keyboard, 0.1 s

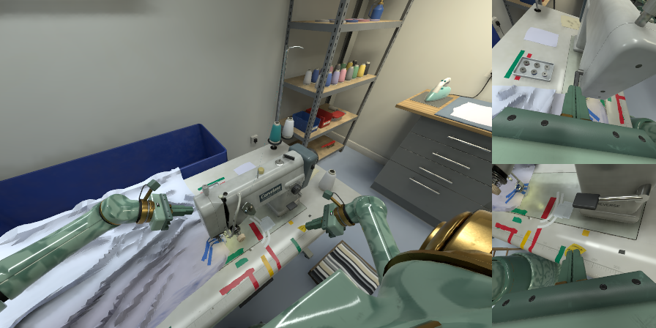R 240 605 324, -60 78 16, 43 14 89, 1. L -195 509 329, 72 58 39, 51 -5 -86, 0. Base. Head -28 42. Camera 673, 0 67 74, 100 0 0

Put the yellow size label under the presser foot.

R> a14 r6 s2 k4 e4 x1 L> z5
